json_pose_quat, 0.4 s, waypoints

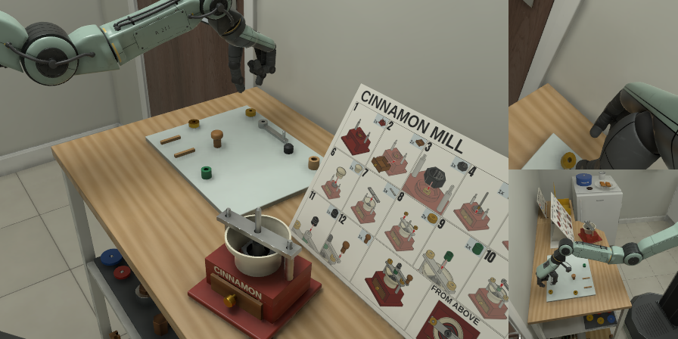R 857 -153 104, 0 0 -100, 100 0 0, 22, tips 19 27 149, 20 85 150, 8 52 90, -14 48 80. Base. Camera 47 -1087 668, 55 63 -55, 75 -66 0
{"arm": {"position": [0.857, -0.153, 0.104], "rotation": [0.000, -0.706, -0.708, 0.002], "gripper": 0.022, "thumb": [0.019, 0.027, 0.149], "index": [0.020, 0.085, 0.150], "middle": [0.008, 0.052, 0.090], "ring": [-0.014, 0.048, 0.080]}, "base": [0.000, 0.000, 0.000]}

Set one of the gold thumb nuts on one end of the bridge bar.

{"arm": {"position": [0.857, -0.153, 0.032], "rotation": [0.000, -0.706, -0.708, 0.001], "gripper": 0.023, "index": [0.020, 0.084, 0.150], "middle": [0.008, 0.052, 0.089]}}
